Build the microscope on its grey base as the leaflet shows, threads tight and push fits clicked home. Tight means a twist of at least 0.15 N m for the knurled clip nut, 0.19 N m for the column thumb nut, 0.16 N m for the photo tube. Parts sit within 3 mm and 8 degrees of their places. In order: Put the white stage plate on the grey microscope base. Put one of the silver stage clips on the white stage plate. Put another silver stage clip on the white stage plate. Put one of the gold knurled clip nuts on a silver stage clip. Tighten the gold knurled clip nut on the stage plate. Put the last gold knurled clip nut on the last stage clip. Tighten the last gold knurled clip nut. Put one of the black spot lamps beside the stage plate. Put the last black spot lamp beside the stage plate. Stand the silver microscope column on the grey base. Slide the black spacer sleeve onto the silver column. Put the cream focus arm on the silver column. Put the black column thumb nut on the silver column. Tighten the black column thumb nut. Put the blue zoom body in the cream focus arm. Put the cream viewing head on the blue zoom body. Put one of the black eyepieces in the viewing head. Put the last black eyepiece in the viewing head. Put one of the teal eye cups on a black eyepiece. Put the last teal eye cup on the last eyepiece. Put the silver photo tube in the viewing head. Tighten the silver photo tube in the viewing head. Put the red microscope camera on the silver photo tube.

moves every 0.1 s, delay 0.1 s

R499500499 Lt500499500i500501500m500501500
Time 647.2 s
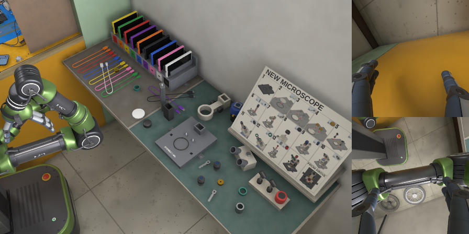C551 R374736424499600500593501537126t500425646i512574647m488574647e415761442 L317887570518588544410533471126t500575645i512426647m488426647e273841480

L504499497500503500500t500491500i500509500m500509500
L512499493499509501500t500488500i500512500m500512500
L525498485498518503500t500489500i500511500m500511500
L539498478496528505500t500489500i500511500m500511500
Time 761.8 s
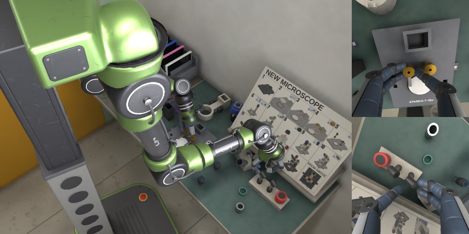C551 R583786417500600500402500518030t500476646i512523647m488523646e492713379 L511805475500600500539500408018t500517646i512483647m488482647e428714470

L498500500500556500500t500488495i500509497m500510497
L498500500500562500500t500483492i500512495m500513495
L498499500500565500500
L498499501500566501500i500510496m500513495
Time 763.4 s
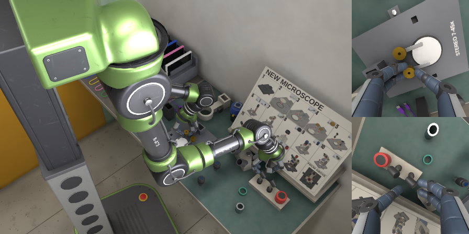C551 R583786416500600500402500518030t500476646i512523647m488523646e491713379 L510805475500600499402500479015t500516645i512486646m488483646e449712472

L500498501501472500500t500502500i500498500m500498500
L500498501501475499500t500502500i500497500m500497500
L499499500500485499500
Lm500499500
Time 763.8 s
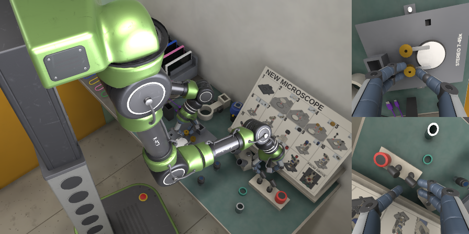C551 R583786417500600500402500518030t500476646i512523647m488523646e491713379 L510804475500600500411500454021t500519645i512483646m488480647e448712472

Lt500501500i500499500
Lt500502500i500498500
Li500498500
L499500500500501500500t500496501i500504501m500505500
L499501500500504500500t500496501i500504501
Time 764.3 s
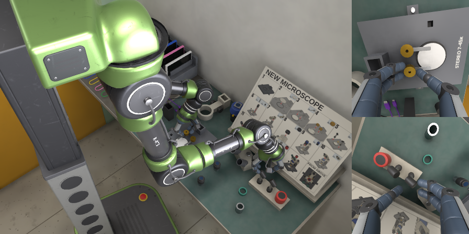C551 R583786417500600500402500518030t500476646i512523647m488523646e491713379 L510804475500600500413500452024t500521645i512481646m488480647e448712472

L499501500500512500500t500496500i500504500m500505500
L499501500500523500500t500497498i500502499m500503499
L499500500500525500500t500491496i500506497m500506497
L499500500500518500500t500486494i500509496m500510496
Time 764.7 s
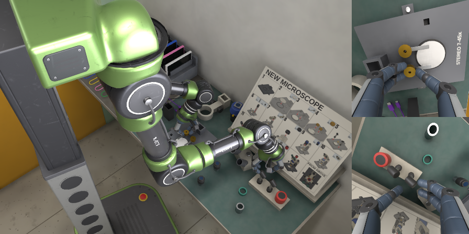C551 R583786417500600500402500518030t500476646i512523647m488523646e491713379 L510805475500600500407500463017t500518646i512484647m488483647e449712472

Lt500486494i500509496m500511496
Lt500486494
L500499500i500509497
Lt500487495
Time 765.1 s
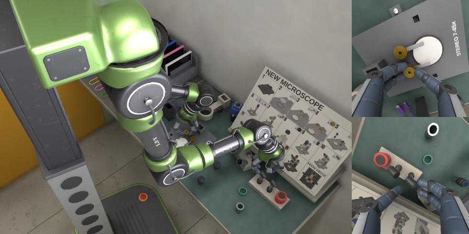C551 R583786417500600500402500518030t500476646i512523647m488523646e491713379 L510805475500600500403500478014t500516644i512486645m488484646e449712472

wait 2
L500497500500497500500t500493497i500505498m500506498
L500496500500492500500t500499500i500499500m500500501
L500497500500481500500t500501500i500498500m500498500
L500498500500472500500t500502500i500497500m500497500
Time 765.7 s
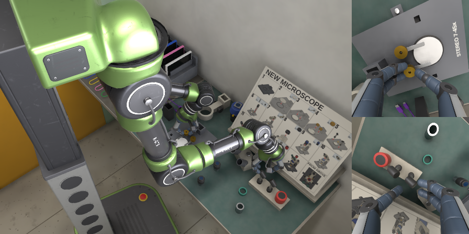C551 R583786417500600500402500518030t500476646i512523647m488523646e491713379 L510805475500600500403500474016t500517645i512485646m488484646e449712472

L499500499500476500500
hold
hold
L499499500
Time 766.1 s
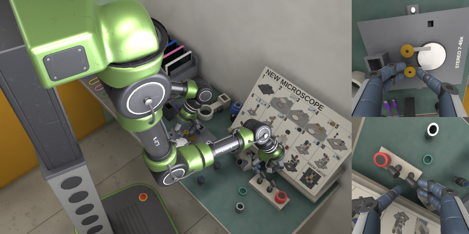C551 R583786417500600500402500518030t500476646i512523647m488523646e491713379 L510804475500600500413500451021t500520645i512483646m488481646e448712472

hold
hold
L499500500500503500500t500497501i500503501m500505500
L499501500500507500500
L499501500500520500500t500499500
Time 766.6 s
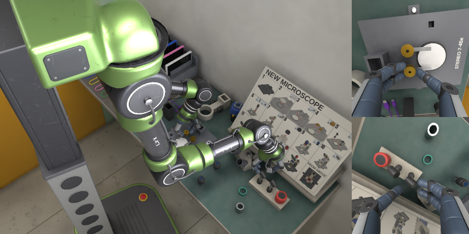C551 R583786417500600500402500518030t500476646i512523647m488523646e491713379 L510804475500600500413500451019t500519645i512483646m488483647e448712472

L499501500500530500500t500495498i500503499m500503499
L499500500500526500500t500488495i500507497m500506497
L499500500t500486494i500509496m500508496
Lt500489496i500507497m500507498
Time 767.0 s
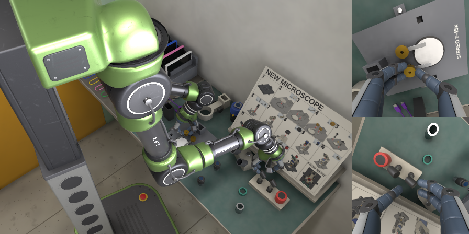C551 R583786417500600500402500518030t500476646i512523647m488523646e491713379 L510805475500600500403500475015t500517645i512485646m488485646e449712472

Lm500507498
Lt500489496i500507497
Lm500508497
L500498500500499500500t500494498i500504499m500504499
L500497500500496500500t500501500i500500501m500500501
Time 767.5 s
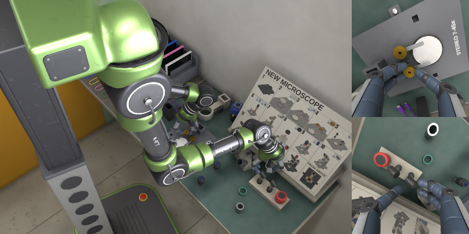C551 R583786417500600500402500518030t500476646i512523647m488523646e491713379 L510805475500600500402500479014t500516645i512486646m488485646e449712472

L500497500500488500500t500501500i500498500m500498500
L500498499500476500500t500502500i500497500m500497500
L499499499500473500500t500502499
L499500500500481500500i500498500m500498500
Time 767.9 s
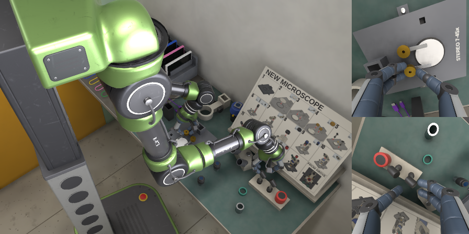C551 R583786417500600500402500518030t500476646i512523647m488523646e491713379 L510804475500600500409500459020t500520645i512483646m488482646e448712472

hold
hold
hold
hold
L499500499500502500500t500498501i500504500m500504500
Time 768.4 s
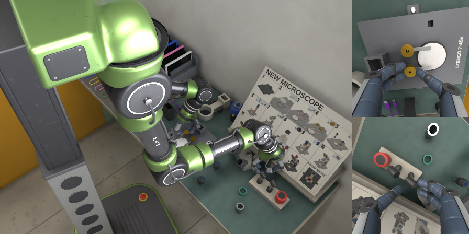C551 R583786417500600500402500518030t500476646i512523647m488523646e491713379 L510804475500600500412500452022t500521644i512482646m488481646e448712472

L499501500500507500500
L499501500500517500500t500498501m500504500
L499500500500526500500t500499500i500501500m500501500
L499500500500522500500t500492497i500506498m500505498
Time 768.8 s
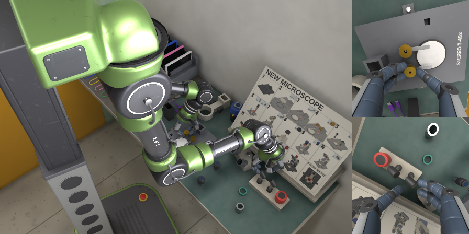C551 R583786417500600500402500518030t500476646i512523647m488523646e491713379 L510805475500600500407500462018t500520645i512484647m488485646e449712472

L499500500500513500500t500486494i500511496m500509496
Lt500490496i500508497m500507497
Lt500490497i500508497m500508498
hold
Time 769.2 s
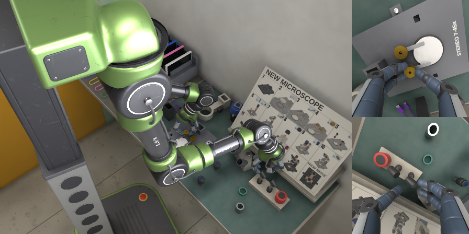C551 R583786417500600500402500518030t500476646i512523647m488523646e491713379 L510805475500600500403500477014t500517644i512486646m488486646e450712472

Li500509497
L499498500500498500500t500495498i500504498m500504498
L499497500500496500500t500500499i500499500m500500499
L499497499500488500500t500501500i500498500m500498500
L499498499500476499500t500502500i500497500m500497500
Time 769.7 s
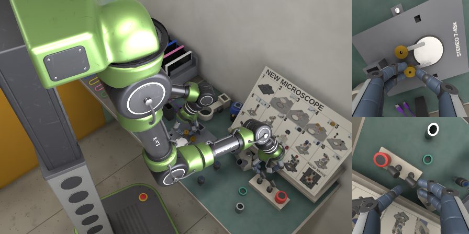C551 R583786417500600500402500518030t500476646i512523647m488523646e491713379 L510805475500600500403500475017t500519644i512485646m488485646e449712472

L499499499500473499500t500502500i500498500
L499500500500480500500
hold
Lt500498500
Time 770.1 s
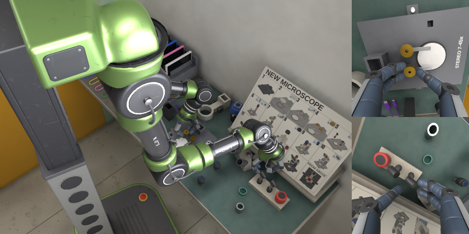C551 R583786417500600500402500518030t500476646i512523647m488523646e491713379 L510805475500600500413500451021t500521644i512483646m488482646e448712472

Lt500498500
Lt500499500i500499500m500499500
L499499500500501500500t500502501i500503501m500503501
L499500500500503500500
L499501500500508500500i500501500m500501500
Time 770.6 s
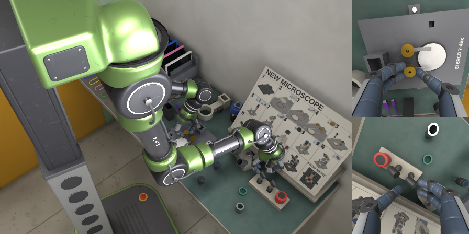C551 R583786417500600500402500518030t500476646i512523647m488523646e491713379 L510804475500600500413500450020t500521645i512483647m488483647e448712473

L499501500500520500500t500494498i500504498m500503498
L499500500500530500500t500487495i500509496m500508496
L499500500500526500500t500486495i500510496m500509497
L499499500t500491497i500508497m500506498
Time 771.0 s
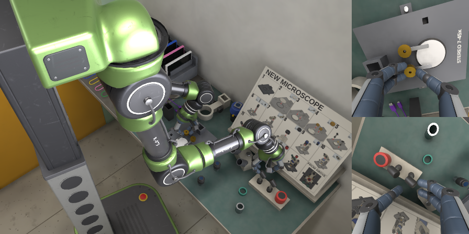C551 R583786417500600500402500518030t500476646i512523647m488523646e491713379 L510805475500600500406500467016t500518644i512485646m488486645e449712472

Lt500491497m500506498
hold
hold
hold
hold
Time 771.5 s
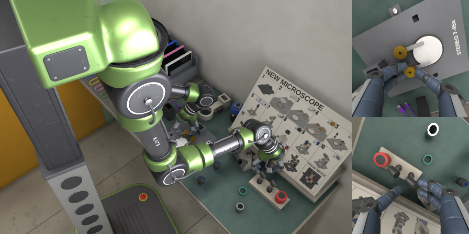C551 R583786417500600500402500518030t500476646i512523647m488523646e491713379 L510805475500600500402500479015t500517644i512486646m488486645e450712472

hold
L499498500
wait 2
L499497500500497500500t500493498i500506498m500505498
L499496500500493500500t500498499i500502499m500502499
L499496500500482500500t500501500i500499500m500499500
L499497499500473500500t500502500i500498500m500498500
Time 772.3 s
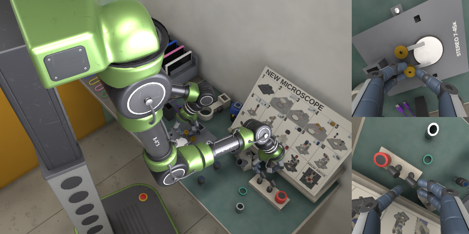C551 R583786417500600500402500518030t500476646i512523647m488523646e491713379 L510805475500600500403500474016t500518644i512485646m488485646e449712472

L499499499500476500500t500502500i500498500m500498500
hold
Lt500500499
Lt500498500
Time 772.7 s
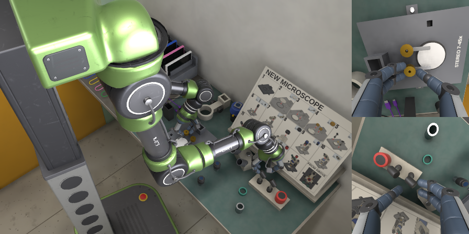C551 R583786417500600500402500518030t500476646i512523647m488523646e491713379 L510804475500600500412500452021t500520644i512483646m488483646e448712472

hold
Lt500499500
L499500500500501499500t500503501i500503500m500503501
L499500500500504499500
L499501500500512500500t500502501i500499500m500499500
L499501500500523500500t500494498i500503498m500503498
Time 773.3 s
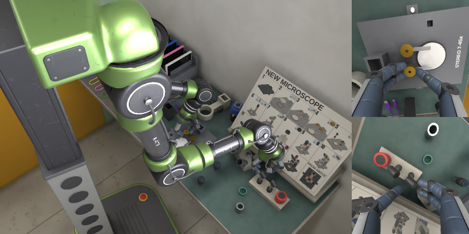C551 R583786417500600500402500518030t500476646i512523647m488523646e491713379 L510804475500600500412500453020t500521645i512484646m488484647e448712472

L499500500500525500500t500487496i500509497m500508497
L499499500500517500500t500484494i500512496m500511496
L499499500500508500500
Lt500486495i500512496m500511496
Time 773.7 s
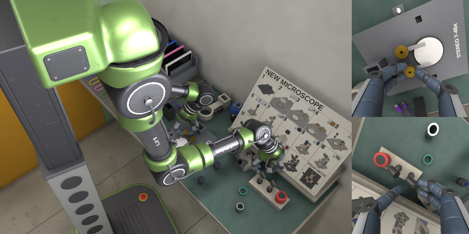C551 R583786417500600500402500518030t500476646i512523647m488523646e491713379 L510805475500600500403500475015t500517644i512486646m488486646e449712472

hold
hold
L500498500500497500500t500493497i500506498m500506498
L500496500500493500500t500500499i500500499m500499500
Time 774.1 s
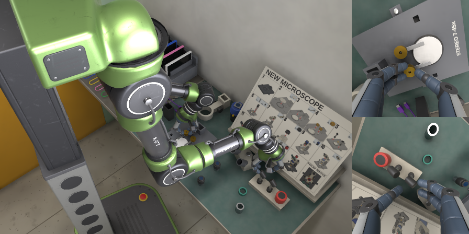C551 R583786417500600500402500518030t500476646i512523647m488523646e491713379 L510805475500600500403500477014t500517644i512486646m488486645e449712472

L500497500500481500500t500501500i500498500m500498500
L499498499500472500500t500502500i500497500m500497500
L499499499500476500500i500498500
L499500500500486500500m500499500
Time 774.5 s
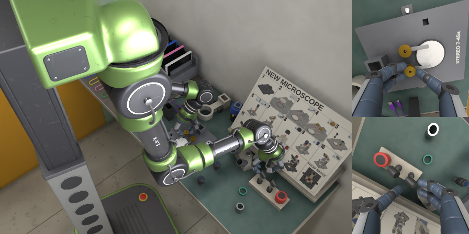C551 R583786417500600500402500518030t500476646i512523647m488523646e491713379 L510804475500600500410500456019t500520644i512483646m488483646e448712472

L499500500
Lt500499500
hold
hold
L499500500500503500500t500498501i500503501m500503501
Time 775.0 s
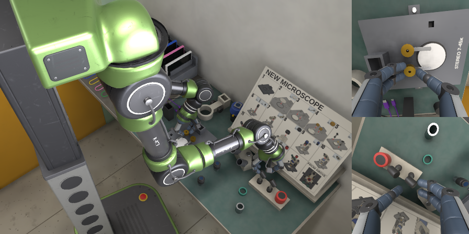C551 R583786417500600500402500518030t500476646i512523647m488523646e491713379 L510804475500600500414500450020t500519644i512483646m488482646e447712472

L499501500500508500500
L499501500500520500500t500502501i500500501m500501501
L499501500500530500500t500496498i500503498m500503498
L499500500500526500500t500488495i500508496m500507496
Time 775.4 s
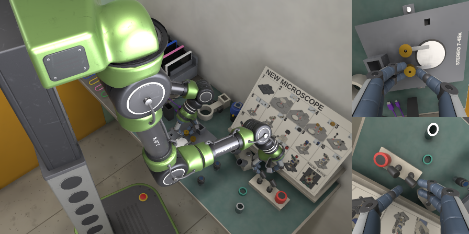C551 R583786417500600500402500518030t500476646i512523647m488523646e491713379 L510805475500600500406500467019t500519645i512484647m488484647e449712472

Lt500484493i500512495m500511495
hold
Li500511496
Lt500487495m500510496
